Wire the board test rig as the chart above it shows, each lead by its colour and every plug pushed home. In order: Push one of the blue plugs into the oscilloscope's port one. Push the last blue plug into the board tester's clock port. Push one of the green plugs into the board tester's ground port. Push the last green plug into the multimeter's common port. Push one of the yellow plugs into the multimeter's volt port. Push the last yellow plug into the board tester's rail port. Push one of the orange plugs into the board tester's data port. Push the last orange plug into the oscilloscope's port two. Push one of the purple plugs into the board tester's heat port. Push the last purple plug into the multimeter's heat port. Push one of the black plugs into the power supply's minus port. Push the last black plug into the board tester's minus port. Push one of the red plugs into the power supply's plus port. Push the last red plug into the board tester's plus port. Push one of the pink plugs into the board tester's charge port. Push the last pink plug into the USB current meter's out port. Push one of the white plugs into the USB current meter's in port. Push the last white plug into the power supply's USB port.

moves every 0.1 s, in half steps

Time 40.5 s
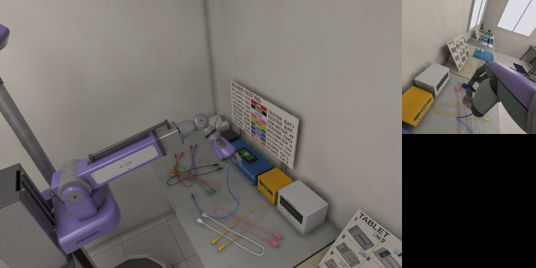C535 R518688456539591513543495410000t517538604i520557605m507533570r492529564l483531556e461648463

R574612475498494508500
R573612477499494506500
R574612475499494506500
R572612475499494506500
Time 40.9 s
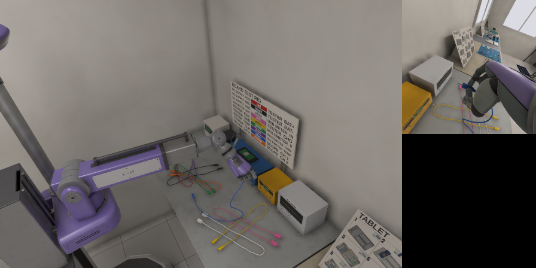C535 R532710451533593514546496411000t517538604i520557605m507533570r492529564l483531556e475665459

R569616476498496508500
R563618479500498509500
R555622482499498511500
R548626483499500511500
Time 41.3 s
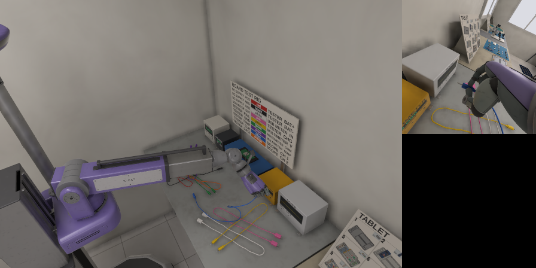C535 R544733447527595514548499412000t517538604i520557605m507533570r492529564l483531556e490683456

R544626483498500508500
R542622487
R538608494499500502500
R534592503
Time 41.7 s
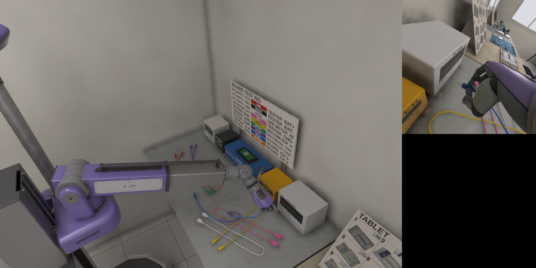C535 R553757444523596513548500412000t517538604i520557605m507533570r492529564l483531556e501703455

R528570507
R521550508
R511524505
hold
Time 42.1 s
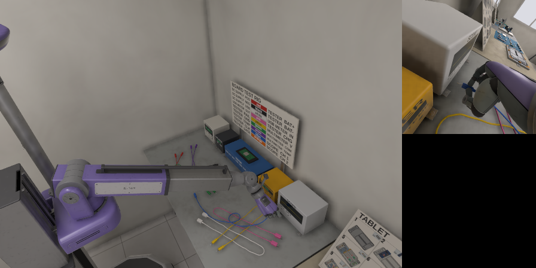C535 R557768445523596513548500412000t517538604i520557605m507533570r492529564l483531556e506713456

hold
hold
R498498499
Rt504521478i503483489
R497498501
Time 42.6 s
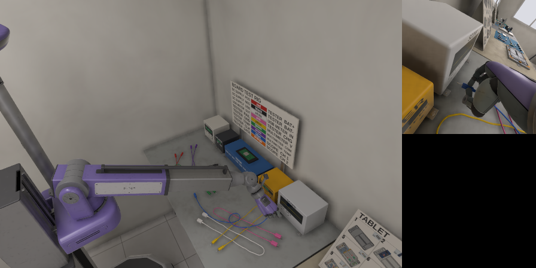C535 R557768445523596513548500412000t517538604i519557605m507533570r492529564l483531556e506713456

hold
hold
hold
R505498503502504496500
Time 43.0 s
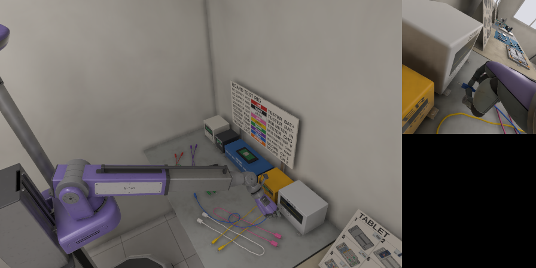C535 R557768446523596513548500412000t518538604i519557605m507533570r492529564l483531556e506713457

R515498505503510493500
R518500509
R518498509502504496500
R514498507
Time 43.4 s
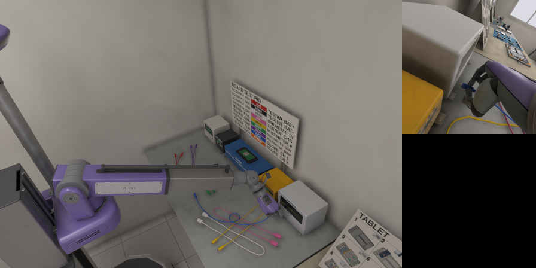C535 R561769447527595513544500410000t518538604i519557605m507533570r492529564l483531556e508714458

R511498505
R505498503
hold
hold
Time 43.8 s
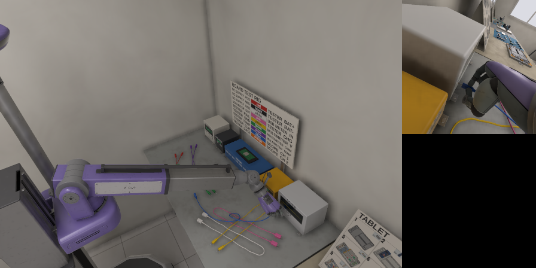C535 R562769448527595513544500410000t518538604i519557605m507533570r492529564l483531556e510714459

hold
hold
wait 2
R502498501500502500500
R507498503500504500500
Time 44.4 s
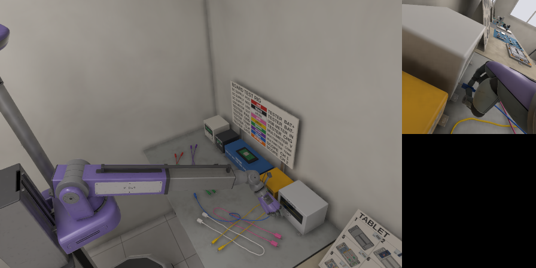C535 R562769448527595513543500410000t517538604i519557605m507533570r492529564l483531556e510714459

R511498505500506500500
R513498506500506500500
R511498505500508500500
R513498506500508500500
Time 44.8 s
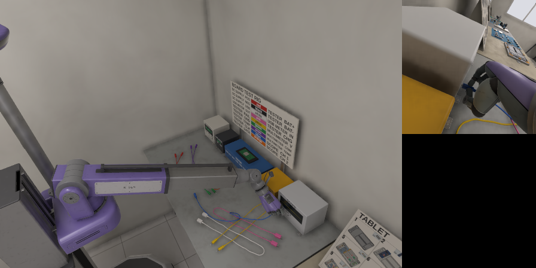C535 R564768449528595512539500408000t516538604i519558605m507533570r492529564l483531556e512714461

R516500508500508500500
R518500509500506500500
R516500508500506500500
Rt506520480
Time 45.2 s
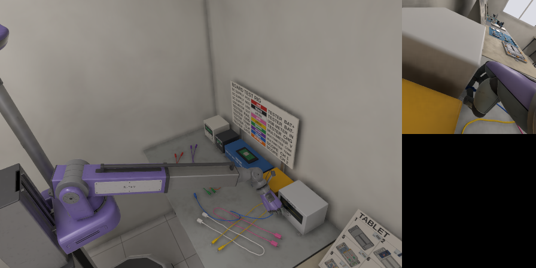C535 R565768449528595511535500406000t515539603i519558605m507533570r492529564l483531556e515714463

Rt505518486i505480482
hold
hold
R506500501t503510494i503488492r500500499
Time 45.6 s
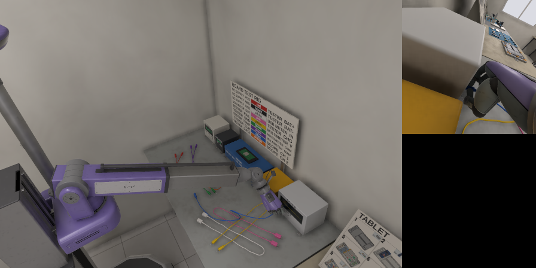C535 R565768449528595511535500406000t515539604i519558605m507533570r492529564l483531556e515714463

R504500500t501500500i500500501r500500501
R500500500t500499500r499500500
R496500498i500501501r500500499
Rt500499499i500501500r500500499
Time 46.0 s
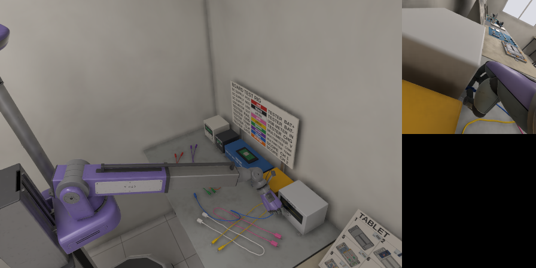C535 R565768449528595511535500406000t515538604i519559605m507533570r492529565l483531557e514714463

Rt500498500i500502500
Rt500495501i499506501m500500501r500500501l500500501
Rt501493502i498509501m500501508r500500504l499500502
Rt502494501i499507500m500502509r499501509l499500508
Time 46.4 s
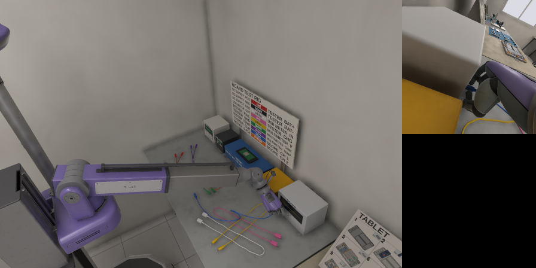C535 R565769449528595511535500406003t515532605i518566606m507533574r492529567l483531558e514714463

Rt502497500i500502499m500502509l500499508
R495484497t502499499m500501504r499502508l500501509
R491462496i500498499m500501503r500501503l500501504
R475444488500492500500m499501503r500501503l500501503
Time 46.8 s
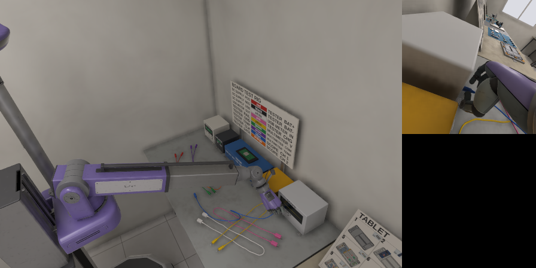C535 R564764449528595511535500406006t517530604i518567605m507535580r492530576l482531567e513712463

R450440479500480500500l500501502
R420448468500464500500i500499500m500501503l500501502
R394462458500448500500m500501503l500501502
R385476454501442498500m500501503l500501502
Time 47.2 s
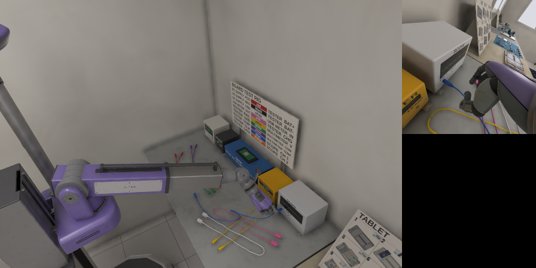C535 R548756443524596517559500419006t517530604i518566605m507536584r492531578l482532569e496703452

R386482452501444498500m500501503
R404484461500452500500
R421488467502460501500l500500501
R448492479502472501500
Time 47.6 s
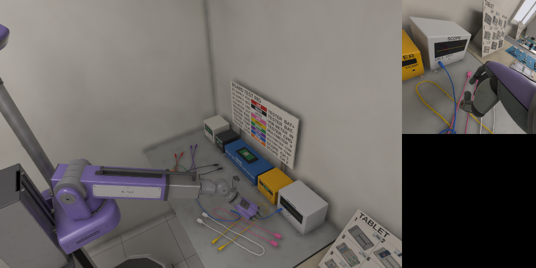C535 R530753436518595524581500441006t517530604i518566605m507536586r492531578l482532570e474699436

hold
R493498497
hold
hold
hold
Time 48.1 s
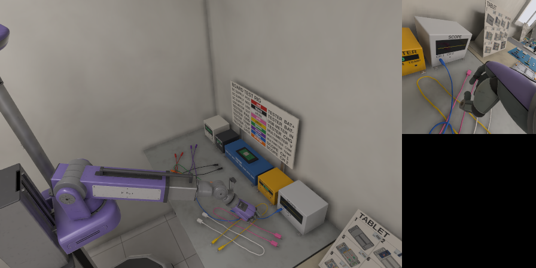C535 R528753435517595525583500444006t517530604i518566605m507536586r492531578l482532570e470699433

B500507500
B500519500
B499533500
B498545500
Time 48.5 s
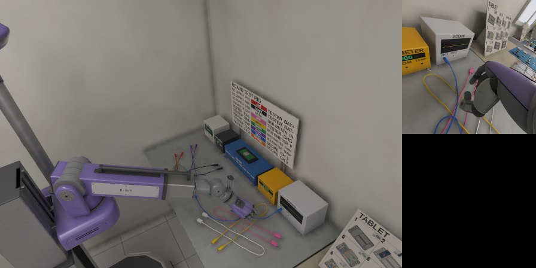C535 R524753441517595525583500444006t517530604i518566605m507536586r492531578l482532570e466699439

B498555501
B499560501
B499563500
B498563500
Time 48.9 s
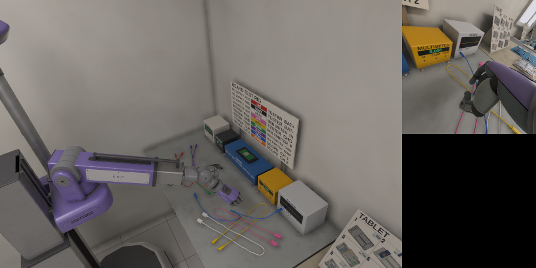C535 R511753462517595525583500444006t517530604i518566605m507536586r492531578l482532570e453699460

B498558501
B499551501
B499540500
B499527500
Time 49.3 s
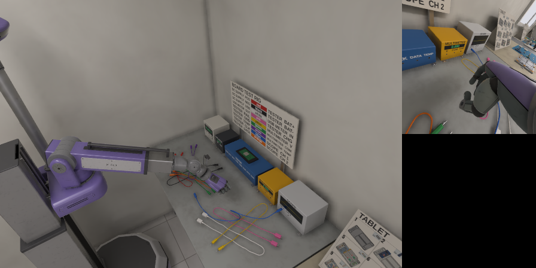C535 R498753481517595525583500444006t517530604i518566605m507536586r492531578l482532570e441699478

B499513500
hold
hold
hold
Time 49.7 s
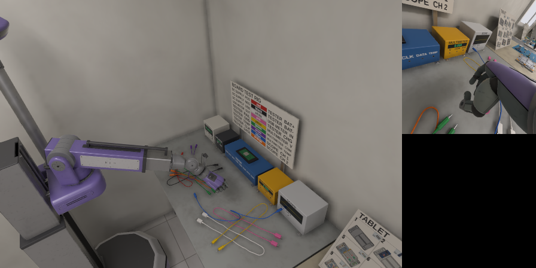C535 R497753483517595525583500444006t517530604i518566605m507536586r492531578l482532570e439699481

hold
hold
hold
R482500500500488500500
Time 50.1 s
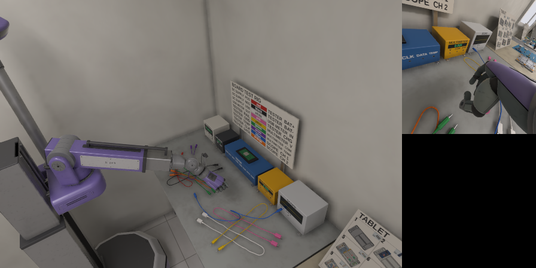C535 R497753483517595525583500444006t517530604i518566605m507536586r492531578l482532570e439699481

R462504500500474500500
R443508499500460500500
R429510499500452500500
R416510500500442500500
